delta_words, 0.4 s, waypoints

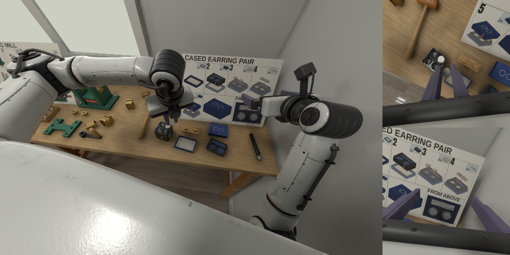R 265 306 372, 7 50 87, 99 -12 -1, 128. L -77 384 320, -12 95 30, 91 -1 41, 21. Base. Head 19 53. Camera 517, 0 80 60, 100 0 0

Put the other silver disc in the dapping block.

R right 0 L left 30 down 5 near 31 ccw 16 tipleft 1 close 3
